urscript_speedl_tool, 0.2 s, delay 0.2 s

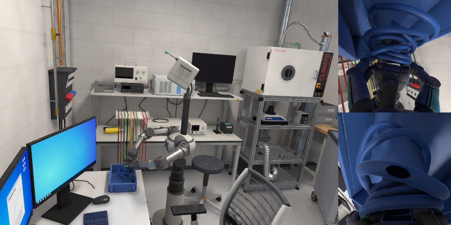R -283 958 1631, -33 91 -25, 73 41 55, 0, tips 0 23 70, 8 -8 90, -8 -4 93. L -261 906 1638, -63 48 61, -77 -31 -56, 52, tips 0 31 95, 8 -35 96, -8 -30 97. Camera 1756, 2 26 97, 100 -8 0

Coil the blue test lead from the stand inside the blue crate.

speedl(in_tool([0.000, -0.002, -0.006, 0.00, 0.00, 0.00]), a=5) # right
rq_move(255) # right
set_thumb([0.000, 0.000, 0.000]) # right
set_index([0.000, 0.000, 0.000]) # right
set_middle([0.000, 0.000, 0.000]) # right
speedl(in_tool([0.001, -0.003, 0.001, 0.03, 0.02, -0.02]), a=5) # left
rq_move(142) # left
set_thumb([0.000, 0.028, 0.004]) # left
set_index([0.000, -0.021, 0.005]) # left
set_middle([0.000, -0.023, 0.001]) # left
